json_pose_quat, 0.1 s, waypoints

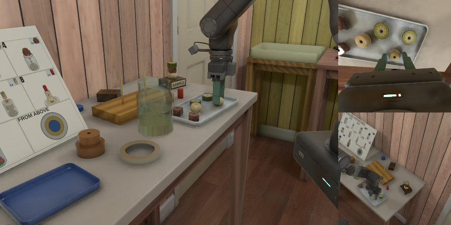R 360 -267 29, 0 0 -100, -42 -91 0, 44. Camera 551 628 340, -4 -93 -37, -100 5 -2
{"arm": {"position": [0.360, -0.267, 0.029], "rotation": [0.001, -0.976, 0.216, 0.000], "gripper": 0.044}}

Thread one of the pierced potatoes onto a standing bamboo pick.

{"arm": {"rotation": [0.002, -0.976, 0.216, -0.004], "gripper": 0.040}}
